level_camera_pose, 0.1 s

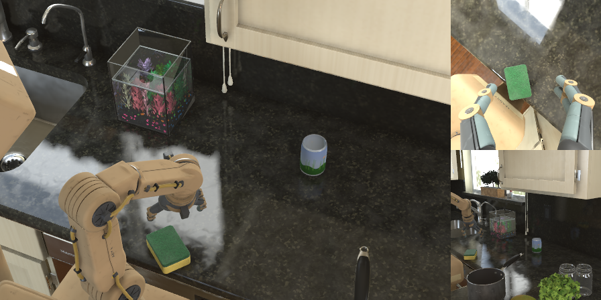R -122 1177 992, -14 90 40, 94 0 34, 88, tips 0 -52 122, 10 51 124, -10 50 123. Camera 2223, -1 71 70, 100 2 0
R469794498486590540594500534088t500500500i500500500m500500500

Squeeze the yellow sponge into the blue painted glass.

R466794495481591538589500545088t500501500
